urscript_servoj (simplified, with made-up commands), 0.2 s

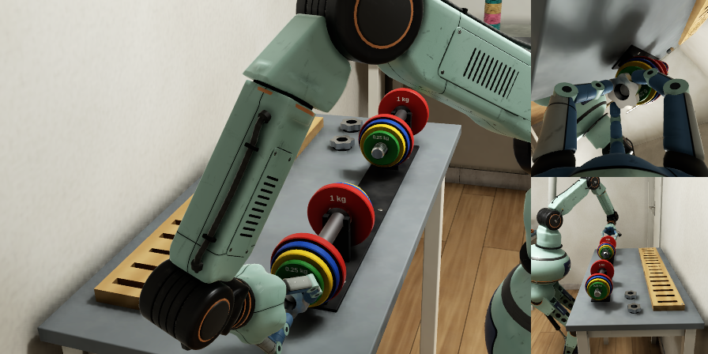R joints -48 44 95 -34 89 152, 305 191 77, -10 -83 -55, 17 -56 81, 41, tips 0 -19 141, 31 9 145, -32 9 145. Torso joints 245. Base. Camera 1 927 635, 36 -83 -42, -93 -37 -6
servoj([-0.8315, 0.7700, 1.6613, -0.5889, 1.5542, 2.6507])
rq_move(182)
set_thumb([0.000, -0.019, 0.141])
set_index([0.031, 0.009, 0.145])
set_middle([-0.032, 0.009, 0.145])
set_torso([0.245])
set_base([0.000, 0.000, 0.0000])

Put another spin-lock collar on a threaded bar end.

servoj([-0.8318, 0.7706, 1.6590, -0.5893, 1.5548, 2.6500])
rq_move(150)
set_thumb([0.000, -0.045, 0.147])
set_index([0.038, 0.017, 0.146])
set_middle([-0.039, 0.017, 0.146])
